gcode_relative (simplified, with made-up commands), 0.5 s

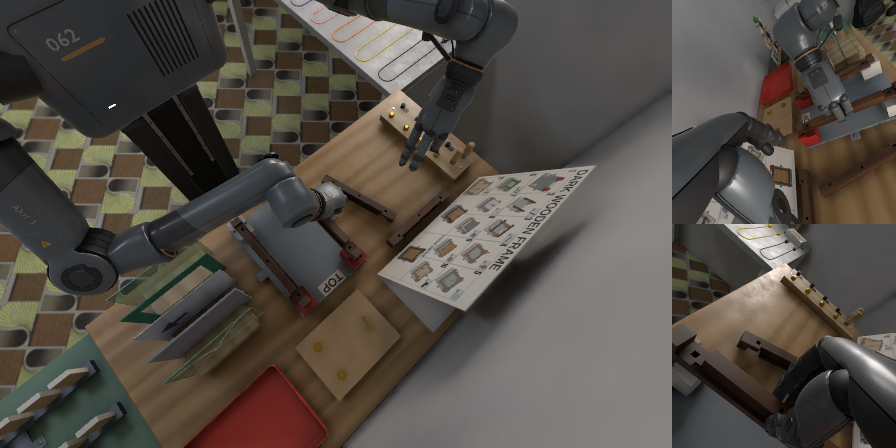R 384 133 79, 2 -10 -99, -4 99 -10, 12, tips 17 29 123, 24 58 124, 6 57 124, -14 42 57. L 450 345 245, 1 0 -100, -35 94 -1, 96, tips 17 13 122, 29 -106 123, 6 -107 125, -13 -40 67. Base. Camera 604 -61 805, -23 26 -94, 67 74 4

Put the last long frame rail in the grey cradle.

T1 G91 G1 X0.4 Y0.0 Z-4.1 A-0.9 B-0.1 C0.1 S0.0
